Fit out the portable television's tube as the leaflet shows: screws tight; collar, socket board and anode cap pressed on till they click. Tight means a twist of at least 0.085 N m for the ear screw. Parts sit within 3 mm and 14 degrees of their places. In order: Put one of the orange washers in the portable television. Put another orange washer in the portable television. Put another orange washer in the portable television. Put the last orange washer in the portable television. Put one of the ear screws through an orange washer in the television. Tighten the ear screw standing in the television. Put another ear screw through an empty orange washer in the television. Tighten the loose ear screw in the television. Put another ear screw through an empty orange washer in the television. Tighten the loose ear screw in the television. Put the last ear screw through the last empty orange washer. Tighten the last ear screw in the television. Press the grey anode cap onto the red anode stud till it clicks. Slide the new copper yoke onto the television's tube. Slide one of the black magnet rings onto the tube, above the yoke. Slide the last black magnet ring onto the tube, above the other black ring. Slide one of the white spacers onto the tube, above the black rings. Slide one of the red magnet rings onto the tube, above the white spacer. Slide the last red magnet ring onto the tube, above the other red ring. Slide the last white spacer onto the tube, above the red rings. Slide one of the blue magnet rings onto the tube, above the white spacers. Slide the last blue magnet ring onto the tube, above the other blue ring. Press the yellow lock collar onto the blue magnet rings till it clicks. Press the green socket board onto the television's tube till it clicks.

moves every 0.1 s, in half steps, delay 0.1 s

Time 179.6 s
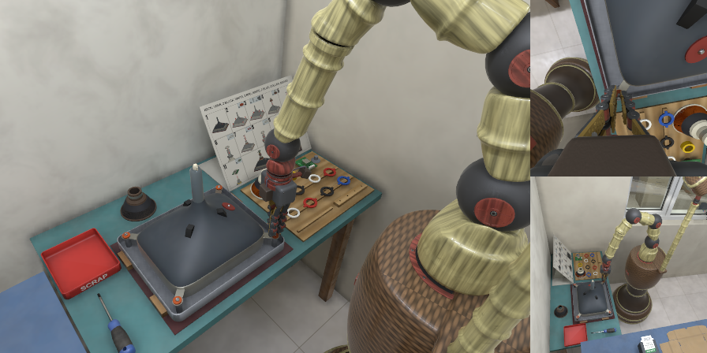C539 R515686425500600500445500584008e549520401

R502512501
hold
R503500499
hold
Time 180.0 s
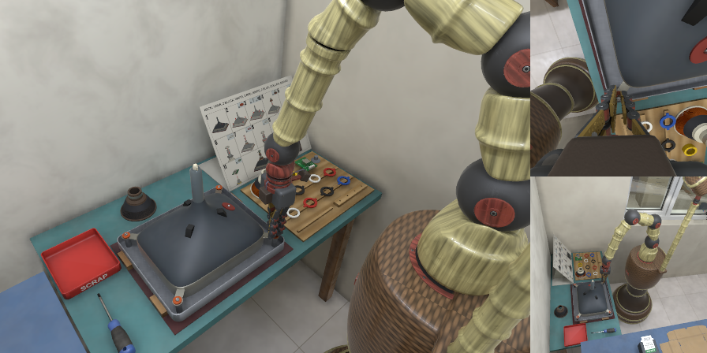C539 R515688425500600500445500584008e548522402

hold
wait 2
R504498501
hold
hold
